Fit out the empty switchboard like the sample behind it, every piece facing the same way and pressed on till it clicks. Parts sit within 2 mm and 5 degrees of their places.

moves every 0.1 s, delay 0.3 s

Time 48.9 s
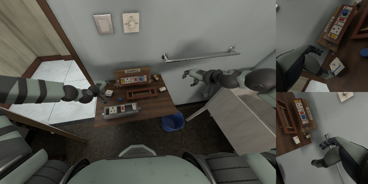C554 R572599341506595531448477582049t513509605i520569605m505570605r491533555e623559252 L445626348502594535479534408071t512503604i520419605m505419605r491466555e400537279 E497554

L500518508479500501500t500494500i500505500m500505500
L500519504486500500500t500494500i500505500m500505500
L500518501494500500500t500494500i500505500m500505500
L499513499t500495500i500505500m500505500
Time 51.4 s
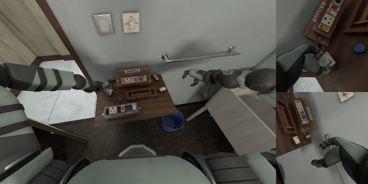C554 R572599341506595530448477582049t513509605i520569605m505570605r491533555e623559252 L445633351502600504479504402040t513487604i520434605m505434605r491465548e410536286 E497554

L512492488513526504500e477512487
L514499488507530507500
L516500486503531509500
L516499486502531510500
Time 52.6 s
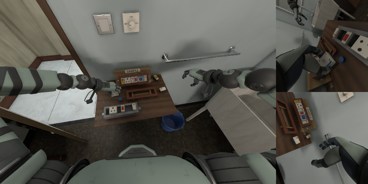C554 R572599341507595531448477582049t513509605i520569605m505570605r491533555e623559252 L463619336506595531400508497040t513487604i520434605m505434605r491464547e406530278 E497554

L515499486501531510500
L515499486501531510500
L515500486502530510500e534493509
L515499486501530510500e535494507
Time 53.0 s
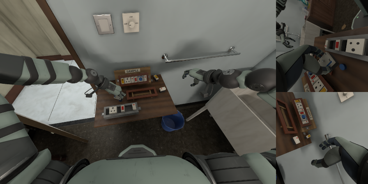C554 R572599341507595531448477582049t513509605i520569605m505570605r491533555e623559252 L470619330506595531410492543040t513487604i520434605m505434605r491464547e419525282 E497554

L514499487498530509500
L513499489490528508500
L512499491483525508500
L511501492482523507500
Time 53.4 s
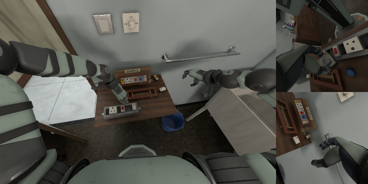C554 R572599341506595531448477582049t513509605i520569605m505570605r491533555e623559252 L477619324506596528441480578040t513487604i520434605m505434605r491464547e434522285 E497554

L510502492484522505500
L507505493490516503500
L503508495496510501500
L500508496499505500500
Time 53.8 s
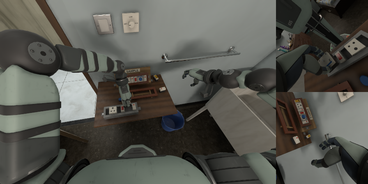C554 R572599341506595531448477582049t513509605i520569605m505570605r491533555e623558252 L482620320502600505471495596040t513487604i520434605m505434605r491464547e445528291 E497554

L499506498
L499504499
hold
L499501499
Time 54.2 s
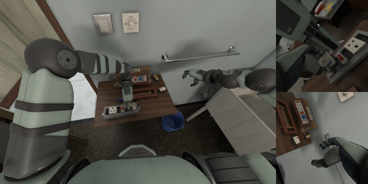C554 R572599341506595531448477582049t513509605i520569605m505570605r491533555e623559252 L483623319500600499485501599040t513487604i520434605m505434605r491464547e451533295 E497554

L499501499
L499501499
hold
hold
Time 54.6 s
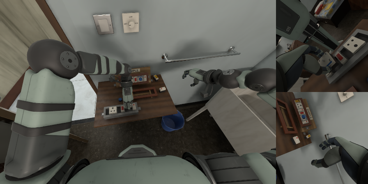C554 R572599341506595531448477582049t513509605i520569605m505570605r491533555e623559252 L483624319500600499484501599040t513487604i520434605m505434605r491464547e452534295 E497554

hold
L500501499501499500500
L500503498502499500500
L499507498
L499510499
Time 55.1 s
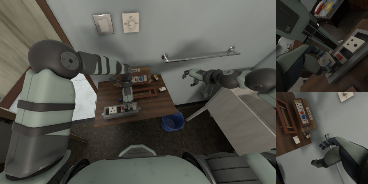C554 R572599341506595531448477582049t513509605i520569605m505570605r491533555e623559252 L483625319500600499484501599040t513487604i520434605m505434605r491464547e452534295 E497554

L499512499
L499511499
L499508499
L499505499
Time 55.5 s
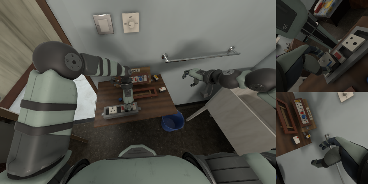C554 R572599341506595531448477582049t513509605i520569605m505570605r491533555e623559252 L483629319500600500483500599040t513487604i520434605m505434605r491464547e453536296 E497554

hold
hold
hold
L500502499t503469490i499516497m500516496
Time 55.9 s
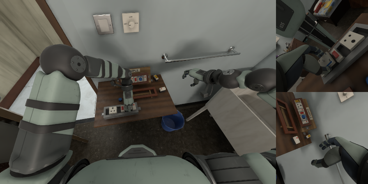C554 R572599341506595531448477582049t513509605i520569605m505570605r491533555e623559252 L483632319500600500483500599040t513487604i520434605m505434605r491464547e454537297 E497554

L500505499t504460484i498521495m499520493
L499507499t504459483m499521493
L499508498t504459483i498523495m499522493
L499510498i498523494r500499500
L499509499
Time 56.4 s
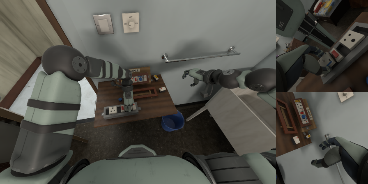C554 R572599341506595531448477582049t513509605i520569605m505570605r491533555e623559252 L484633319500600500483500599039t513486604i520434605m505434605r491464547e454538298 E497554

L499509499
L499511499
L499512499
L499510499
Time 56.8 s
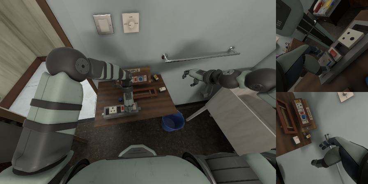C554 R572599341506595531448477582049t513509605i520569605m505570605r491533555e623559252 L483635319500600501483499599038t512485604i519434605m505434605r491464547e455540299 E497554

L500508499
L500509499
hold
hold
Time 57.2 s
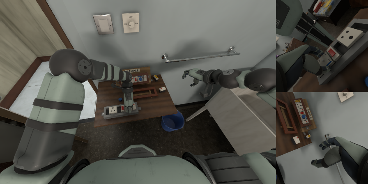C554 R572599341506595531448477582049t513509605i520569605m505570605r491533555e623558253 L483637319500600500483500599038t512485604i519434605m504435605r491463547e455541299 E497554

R494506504500491497500t500497500i500504500m500503500e499500505 L500504499t502477494i499512498m500511497
R487513508499482495500t500493500i500508500m500507500e497498512 L499499498t500501500i500501500m500501500
R483517510499476493500t500490500i500510500m500510500e494492518 L499498499i500499500m500499500
R481519510499472492500t500491500i500508500m500508500e490485523 L500495499501500500500
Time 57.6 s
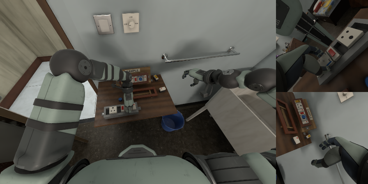C554 R571599342506595531447477582049t513508605i520569605m505570605r491533555e623558254 L483637320500600500483500599038t513486604i519435605m504435605r491463547e455541300 E497554

R480519510500470492500 L499480498505499501500t500499500i500499500m500499500
R479520510500470492500 L497464498508497502500t500501500
R480520509500471492500 L488458499509488502500t500505500i500496500m500496500r500501502
R480521510500471492500 L478463502509478500500t500508500i500492500m500492500r500502505
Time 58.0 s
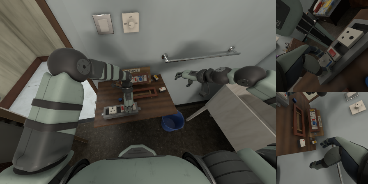C554 R564608346505595531418486556069t513498605i520580606m505580606r491534555e618552262 L483635318500600501483499599043t513488604i519432605m505433605r491463547e455536296 E497554

R479521511500471492500 L471474504507472498500t500509500i500490500m500490500r500502505e455479483
R479520512500471492500 L467485506505469497500t500509500i500490500m501490500r500501505
R481519511501473492500 L467490506504468496500i500494500m501494500r500501504
R484517508501476493500 L468490506504469495500i500498500m500498500
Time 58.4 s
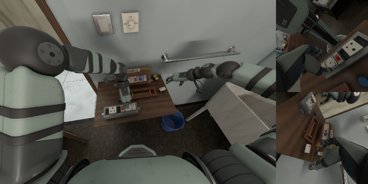C554 R557616350502595532402496520071t513497605i520581606m505581606r491534555e611547274 L478620320497599514466486593050t513491604i519429605m505429605r491465549e448524289 E497554

R489511504501483495500 L469489505504469495500t500501500i500501500m500501500
R494506502501491497500 L468489504504468495500i500502500r500500501
R497503500500496499500 L468489504504468494500
R499501500500498499500 L469490505505469494500
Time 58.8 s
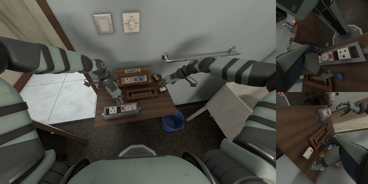C554 R549625355500594533403508476071t513497605i520581606m505581606r491534555e596544290 L464614323495598519423484562068t512500604i519420605m505420605r491466555e423519278 E497554

L469490506505469494500
L469490506504469493500
L468490505504469493500
L468490505505469493500e474508470
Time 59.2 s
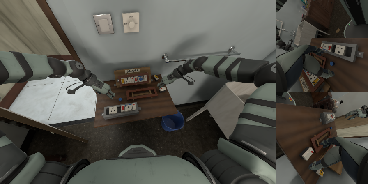C554 R547626356500594533405511469071t513497605i520581606m505581606r491534555e594544293 L450609326494597523402490517066t512500604i519421605m505421605r491466555e407519265 E497554

L469489505505469493500e477509470
L470490505505469493500e487503475
L474492505504473494500e515483490
R500500499 L478492505504477494500e533472503
